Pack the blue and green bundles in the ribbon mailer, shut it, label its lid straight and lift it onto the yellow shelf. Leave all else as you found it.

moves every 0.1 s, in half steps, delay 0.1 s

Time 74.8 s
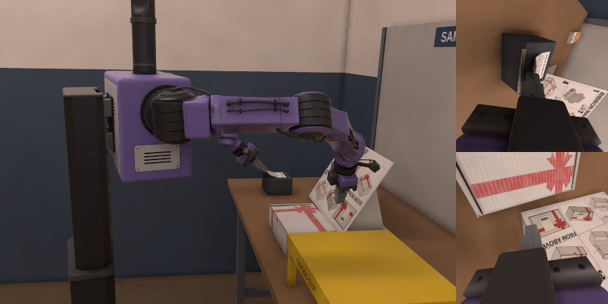C513 R594615569506591541481461590000e548533481 L549624694576564508564423507000e448534664

R486502476488456488500 L506424482
R486504476486454488500 L505424456500498498500
R486504474486454488500 L509438418500498494500
R484504474486454490500 L513462386500498492500
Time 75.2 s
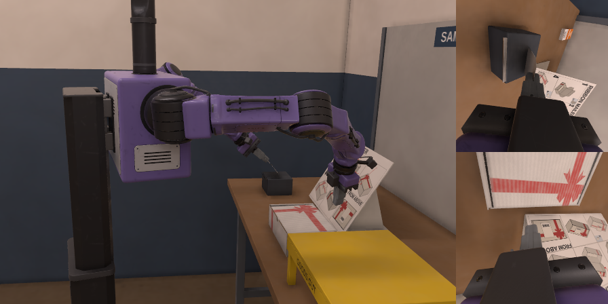C513 R592615565502594535457469585000e548532480 L550612692577564508563423507000e446524664

R484502474486456490500 L516480366500500492500
R484502474486456490500 L516488360502500492500
R486504472486456488500 L514492360502500490500
R486504470486454488500 L512494360502500490500e494550504
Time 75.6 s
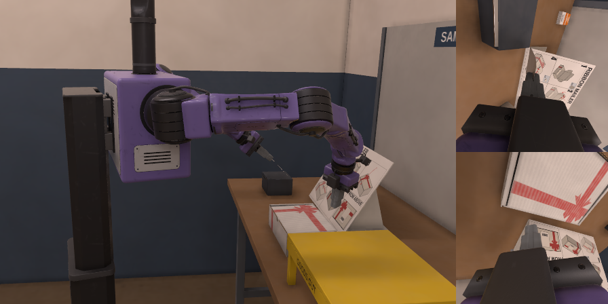C513 R589615561500596527434479573000e548530480 L552607671579561509560420508000e438528665

R486504472486454488500e498478502 L510496360500500490500
R486502472486454488500e498478500 L510500360500500490500
R484504474484456490500 L510504360500500492500
R486504472484456490500 L512506358500500492500
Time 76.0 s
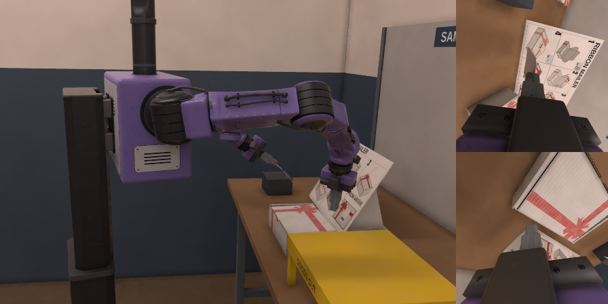C513 R587616556501598519416490553000e548527480 L554606647582556510556417507000e439535666

R488504474486456490500 L512506358502500492500
R488504474486454488500 L512506358502500492500e586526477
R488502474486454488500 L510508358502502492500
R488502476486454488500 L510510358500502492500
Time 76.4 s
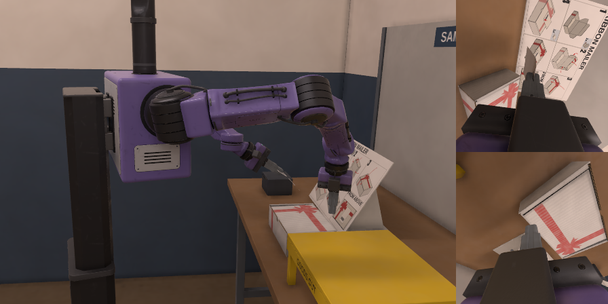C513 R585617551503599511404500529000e548524479 L556608623585552511552415507000e452538663

R490502476486456490500 L512510360500502490500
R490502478486458490500 L514510360502500490500
R492502482488464492500 L518510360502500490500
R494500486490472492500 L520510364502502490500e597538419
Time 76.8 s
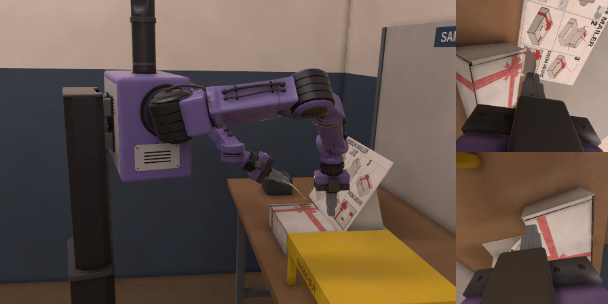C513 R582617547508600503400508499000e547521479 L558609596588547510546412506000e474544651

R496500492494484496500 L519508386502502492500
R498500496 L515506414502502494500
R498500500500498500500 L509502450
hold
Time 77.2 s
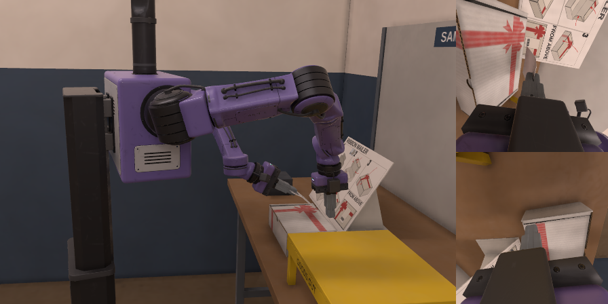C513 R582618545510599501401511489000e547520479 L561611578590543510543410505000e484548642

hold
hold
hold
hold
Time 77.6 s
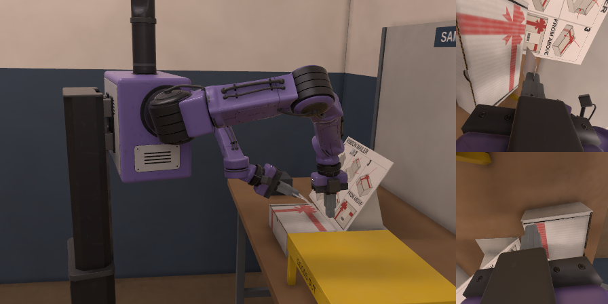C513 R582618546511599501401511489000e547520479 L562611575590542510542409505000e486549639

L506520502
L510540502
L502552502
L490548498
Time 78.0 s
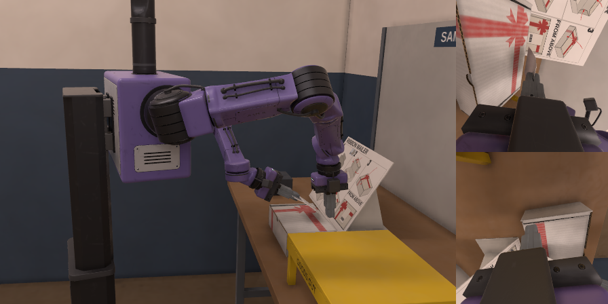C513 R582618546511599501401511489000e547520479 L563615575590542510542409505000e486550639

L480544498
L478544498
L480544498500498500500
L484540498e496530490
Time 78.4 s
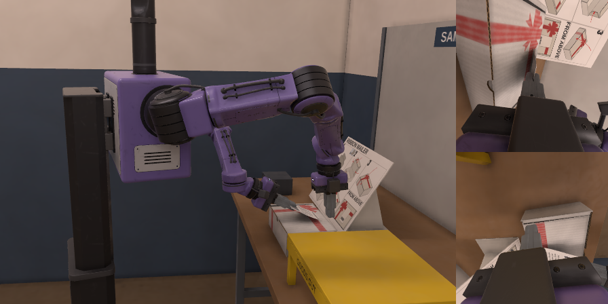C513 R582617546511599501401511489000e547520479 L560623575590542510542409504000e486555637

L490528498
L496514498500500500515
L498504500500500500512
L500500500
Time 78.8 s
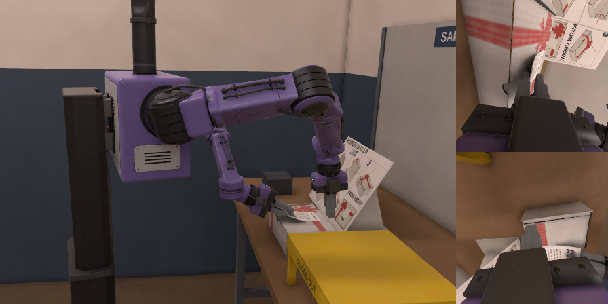C513 R582618546510599501401511489000e547520479 L558627575590542511542409505015e486559636

hold
R500500506 L498498500
R498506528 L492492498
R495514556 L480488498
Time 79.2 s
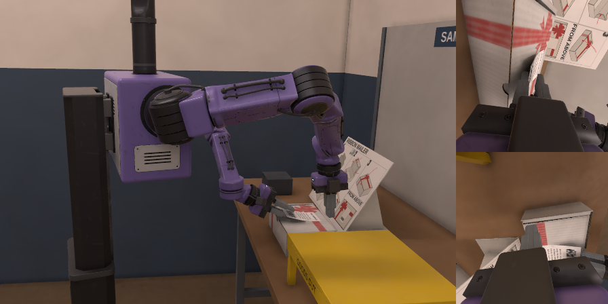C513 R582618546511599501401511489000e547520479 L558627575590542511542409505012e486559636

R493522584 L454488495
R491524600 L428492493
R491526608 L420496491
R489528606 L430498493
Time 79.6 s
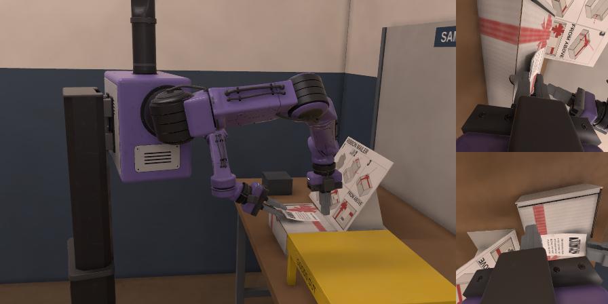C513 R581621560510599501401510489000e547524490 L550626574590542511542409505012e485558637

R491530596 L456498495
R493530578 L478500496
R495522550 Le496506502
hold
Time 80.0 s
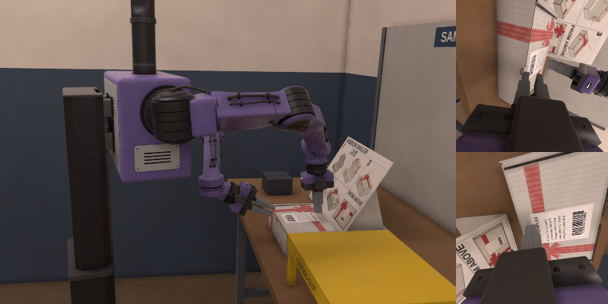C513 R579626575510600501401510489000e543533506 L542625573590542511542409505012e485558638

hold
R500500500500498500500
hold
hold
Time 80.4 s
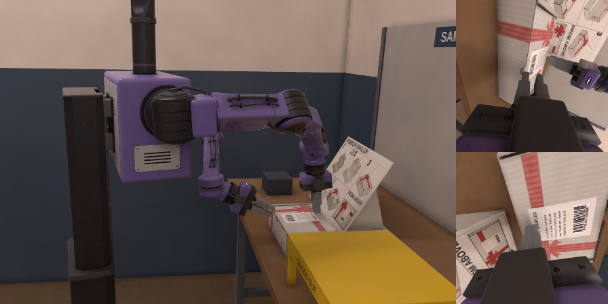C513 R579627577510599501401510489000e542535508 L542625573590542511542409505012e484558638

hold
L502520500
R500500498 L502540500
R500508498 L502562500
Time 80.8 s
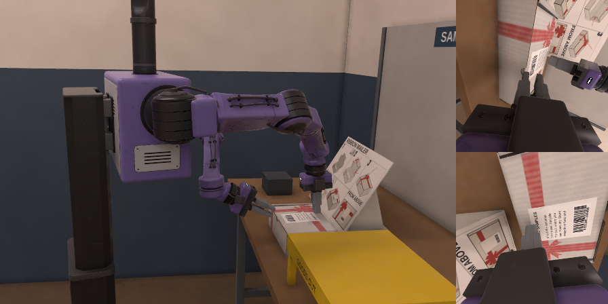C513 R579627577510599501401510488000e542535509 L543627573590542511542409505012e484559638

R502518498 L504570502
R500526500 L508562502
R498524500 L512546502
R482518498 L510524502
